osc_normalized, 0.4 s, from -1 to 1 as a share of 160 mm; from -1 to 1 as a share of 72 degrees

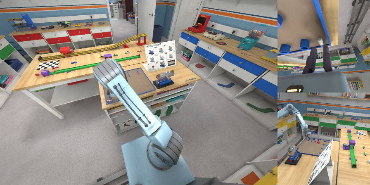R 570 212 48, 2 42 -91, -100 6 0, 19. Base. Camera 13 157 695, 62 -24 -75, -35 -93 0

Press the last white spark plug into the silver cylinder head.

[0.002, -0.003, -0.132, 0.000, 0.001, -0.019, 0.48, 0.000, 0.000, 0.000]
